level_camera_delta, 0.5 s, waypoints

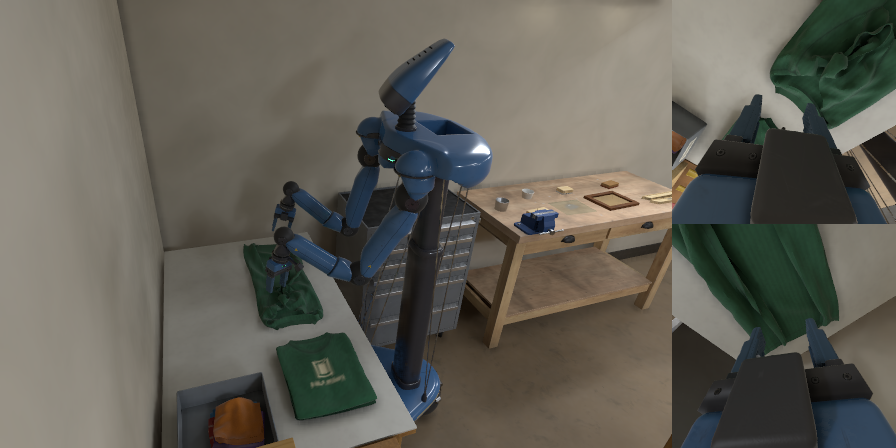R -235 1022 1816, -24 97 3, -97 -24 1, 60. L -203 1024 1370, -16 99 -3, 65 13 75, 60. Base. Camera 1206, 1 48 88, 100 -3 0

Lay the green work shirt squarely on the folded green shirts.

R542507381486528499500 L475513472508434494500 B500500500
